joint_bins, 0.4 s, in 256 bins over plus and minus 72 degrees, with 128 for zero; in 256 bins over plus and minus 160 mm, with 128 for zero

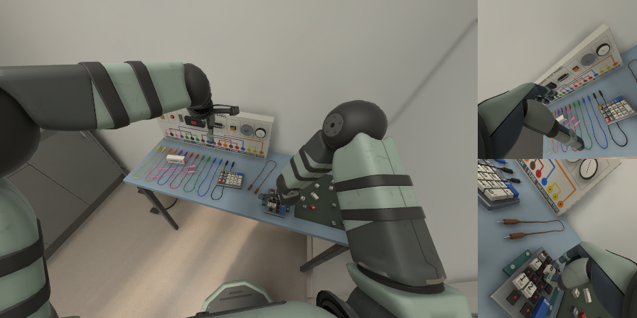R joints 123 6 12 121 29 32 27, 471 -226 58, 1 0 -100, 93 -36 1, 5, tips 13 27 105, 13 52 106, 6 36 57, -8 35 51. L joints 147 -1 43 85 44 -24 -3, 571 27 360, 0 0 -100, -100 0 0, 81, tips 13 10 103, 18 -89 104, 3 -89 105, -11 -90 102. Torso joints 772. Base. Camera 135 -10 685, 67 -9 -73, -13 -99 0

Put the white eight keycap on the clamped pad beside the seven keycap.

127 126 130 126 131 125 133 0 128 128 128 128 128 128 128 128 128 128 128 128 128 128 128 128 128 128 128 255 128 128 128 128 128 128 128 128 128 128 128 128 128 128 128 128
